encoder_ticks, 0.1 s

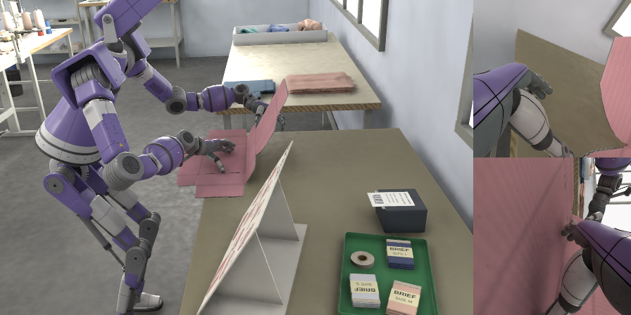R joints 53 41 -66 119 1 -38 -16, 465 -23 801, 77 -3 -64, 8 100 5, 96, tips 13 -37 105, 21 130 107, 4 131 108, -13 131 104. L joints 53 25 3 66 82 -62 0, 613 231 847, 7 -87 -49, -100 -8 0, 91, tips 15 6 124, 21 -100 125, 4 -100 126, -12 -101 122. Torso joints 415. Base. Camera 627 -1618 1579, -8 90 -43, 100 6 -5
2647,2518,1298,3399,2056,1615,1865,96,13,-37,105,21,130,107,4,131,108,-13,131,104,2652,2334,2080,2796,2979,1342,2051,91,15,6,124,21,-100,125,4,-100,126,-12,-101,122,415,0,0,2048

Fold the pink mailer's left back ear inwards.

2644,2510,1291,3375,2048,1606,1860,96,25,-37,105,37,114,115,4,131,108,-13,131,104,2595,2325,2093,2867,2984,1352,2075,91,15,6,124,21,-99,125,4,-100,126,-12,-101,122,414,0,0,2048
